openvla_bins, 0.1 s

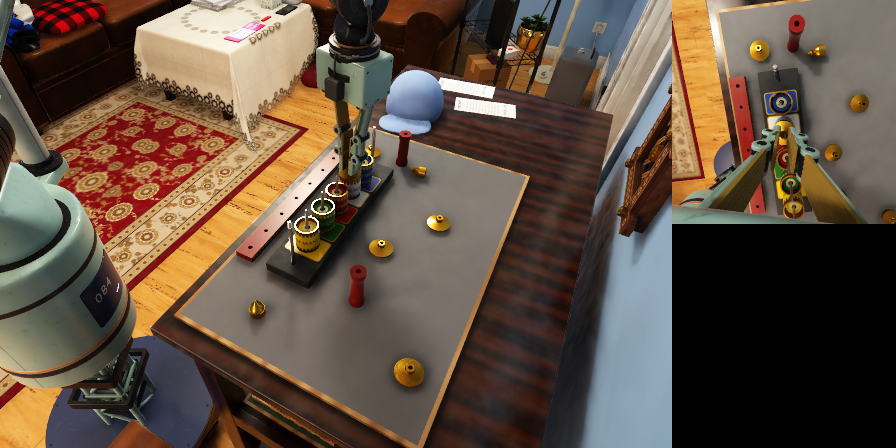R 31 -135 946, -1 70 71, 72 50 -49, 14. Camera 707, 0 -70 -71

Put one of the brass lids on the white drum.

128 128 128 128 128 128 41
